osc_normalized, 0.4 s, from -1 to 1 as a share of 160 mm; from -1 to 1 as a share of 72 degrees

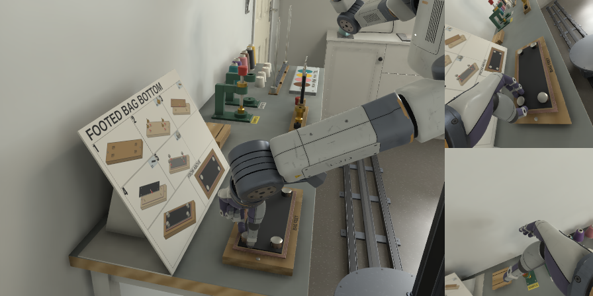R 543 -362 459, 49 66 -57, 75 -65 -11, 96, tips 15 -12 123, 21 106 124, 4 106 125, -13 107 122, -28 104 102. L 557 422 43, -1 0 -100, -17 98 0, 27, tips 16 -25 124, 24 -68 125, 6 -68 125, -10 -40 60, -22 -40 54. Base. Camera 576 1036 515, 5 -90 -43, -100 -6 2

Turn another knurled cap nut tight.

[0.000, 0.000, 0.000, 0.000, 0.000, 0.000, -1.00, 0.000, 0.000, 0.000, 0.000, 0.000, 0.000, 0.000, 0.000, 0.000, 0.000, 0.000, 0.000, 0.000, 0.000, 0.000, 0.000, 0.000, 0.000, -0.001, -0.001, 0.007, 0.43, 0.000, 0.000, 0.000, 0.000, 0.000, 0.000, 0.000, 0.000, 0.000, 0.001, 0.001, 0.009, 0.002, 0.005, 0.028, 0.000, 0.000, 0.000]
